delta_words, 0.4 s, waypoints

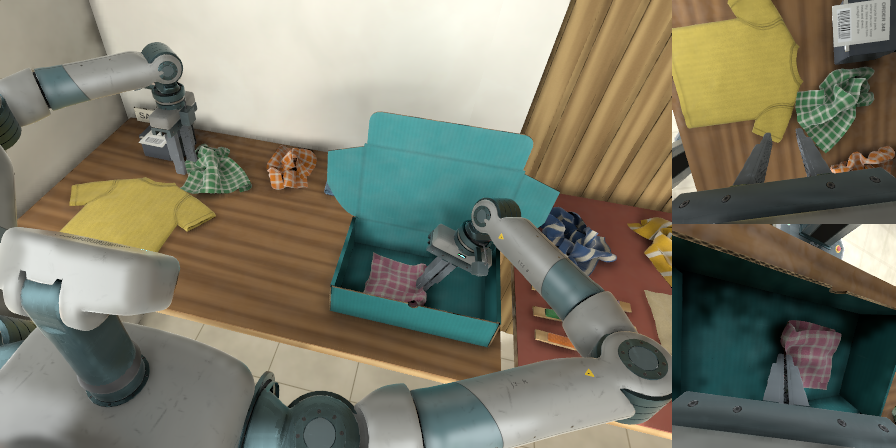R 230 817 637, -37 93 9, -90 -38 22, 3. L -352 693 906, 0 100 0, 24 0 97, 44. Base. Camera 840, 2 70 71, 100 -3 0

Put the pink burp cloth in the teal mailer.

R right 7 up 6 near 1 tipnear 1 cw 1 tipright 5 open 34 L right 0 tipaway 0 B500500500
